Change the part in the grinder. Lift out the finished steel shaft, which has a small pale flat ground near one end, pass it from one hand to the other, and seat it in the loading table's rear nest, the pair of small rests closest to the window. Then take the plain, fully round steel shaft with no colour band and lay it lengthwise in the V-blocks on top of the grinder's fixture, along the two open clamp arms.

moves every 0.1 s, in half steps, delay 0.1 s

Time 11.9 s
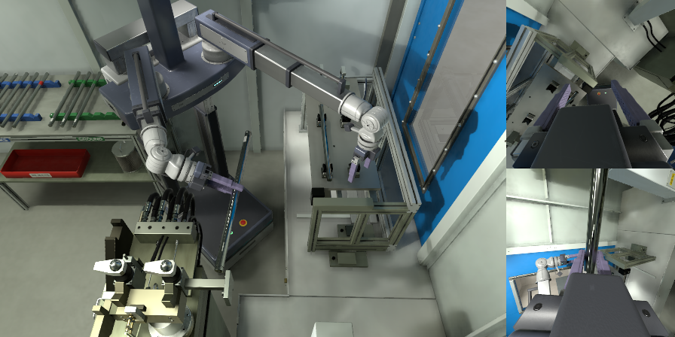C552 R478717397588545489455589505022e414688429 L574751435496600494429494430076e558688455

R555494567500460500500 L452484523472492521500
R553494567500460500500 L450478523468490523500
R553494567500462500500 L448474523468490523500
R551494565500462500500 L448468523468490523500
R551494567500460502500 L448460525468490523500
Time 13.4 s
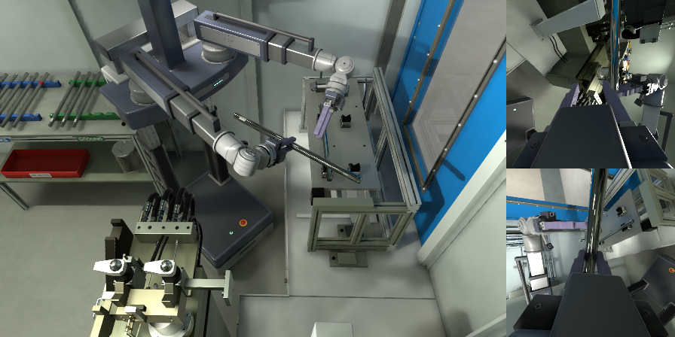C552 R518718444553548570471588462022e466688419 L537720453459550423474413457046e542688512

R523496532498478500500 L472456517481496514500
R519496524500482500500 L481470510487498509500
R512496517500488500500 L490484505
R505494512500492498500
hold
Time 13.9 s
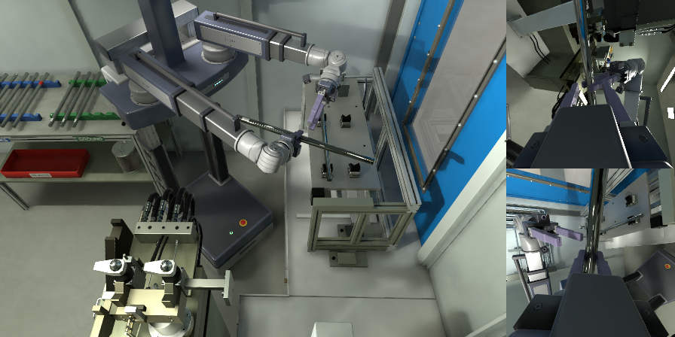C552 R524719451539549578477587457021e481688420 L532712456458537417483407467046e536688520

L496498502
hold
hold
R498494500
L496500498500500500500
L491504491502500498500
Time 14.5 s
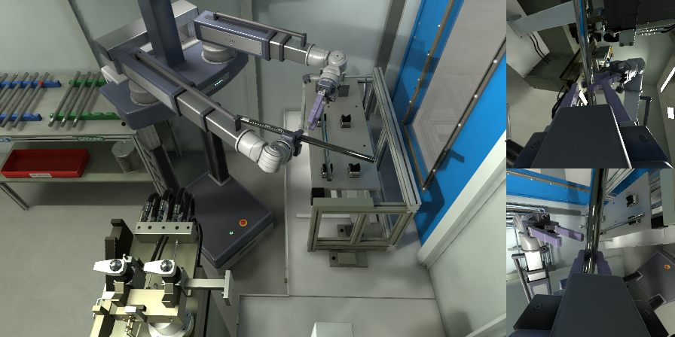C552 R524719451539548578478587457021e481688420 L532712456458537417483407467046e536688520

R496494500500502498500 L483512476506500495500
L474520460510500495500
R496492500500504496500 L471524453512500495500
L473524456512500495500
R498492500500502496500 L481518468510500495500
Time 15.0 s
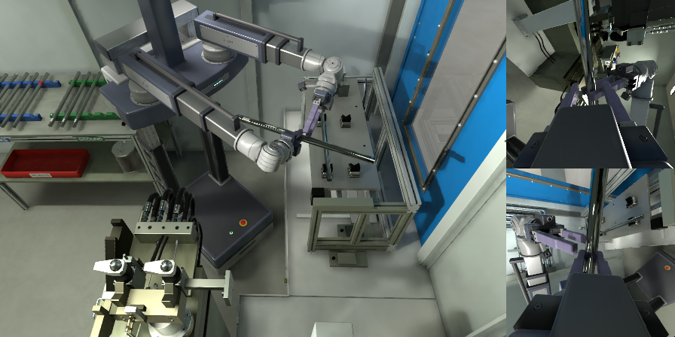C552 R524719451541548577478588457021e481688421 L528716447460545420480411460046e533688513

L486512479
R496494500500502498500 L491506491502500498500
R496494500
hold
L498498502500498500460
